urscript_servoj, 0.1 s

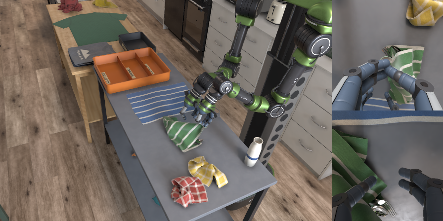R joints -30 5 106 -19 -75 -151, 501 -20 69, 0 0 -100, -100 -1 0, 39, tips 0 -29 145, 12 28 146, -12 27 146. L joints -16 4 119 -13 -86 -163, 509 125 142, 0 0 -100, 100 8 0, 0, tips 0 3 141, 12 -5 144, -12 -6 144. Torso joints 677. Base. Camera 1150 924 1083, -35 -67 -65, -90 42 5
servoj([-0.5223, 0.0820, 1.8444, -0.3360, -1.3093, -2.6434]) # right
rq_move(176) # right
set_thumb([0.000, -0.029, 0.145]) # right
set_index([0.012, 0.028, 0.146]) # right
set_middle([-0.012, 0.027, 0.146]) # right
servoj([-0.2771, 0.0726, 2.0844, -0.2238, -1.4929, -2.8482]) # left
rq_move(255) # left
set_thumb([0.000, 0.003, 0.141]) # left
set_index([0.012, -0.005, 0.144]) # left
set_middle([-0.012, -0.006, 0.144]) # left
set_torso([0.677])
set_base([0.000, 0.000, 0.0000])

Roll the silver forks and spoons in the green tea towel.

servoj([-0.5697, 0.1094, 1.7707, -0.3674, -1.2794, -2.5816]) # right
rq_move(196) # right
set_thumb([0.000, -0.024, 0.144]) # right
set_index([0.012, 0.024, 0.146]) # right
set_middle([-0.012, 0.023, 0.146]) # right
servoj([-0.2549, 0.0668, 2.0910, -0.2102, -1.4899, -2.8674]) # left
set_thumb([0.000, -0.015, 0.129]) # left
set_index([0.012, 0.012, 0.135]) # left
set_middle([-0.012, 0.012, 0.134]) # left
set_base([0.000, 0.000, -0.0002])
